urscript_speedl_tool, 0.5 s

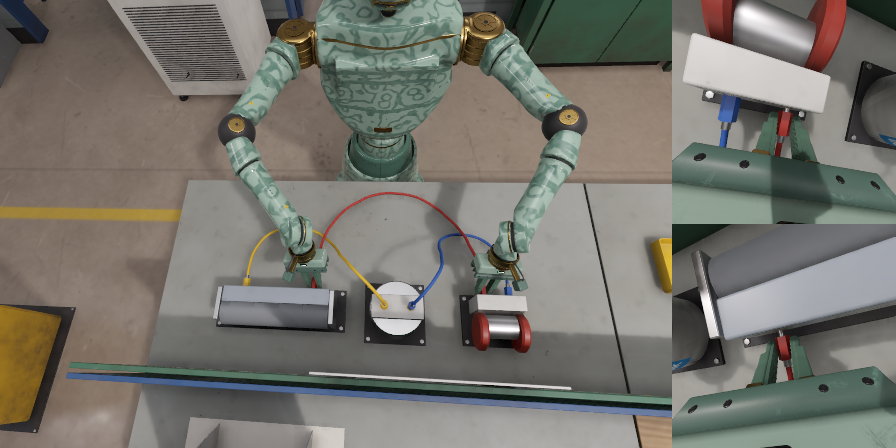R -150 1043 244, 10 91 -41, -99 14 6, 18. L 317 1042 217, -15 91 -39, -99 -14 6, 18. Base. Camera 1104, -8 92 37, 100 8 0

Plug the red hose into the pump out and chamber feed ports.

speedl(in_tool([0.028, 0.000, 0.012, 0.00, 0.03, 0.00]), a=5) # right
rq_move(254) # right
speedl(in_tool([0.028, 0.000, 0.012, -0.01, 0.06, 0.02]), a=5) # left
rq_move(254) # left
set_base([-0.001, 0.000, 0.000])
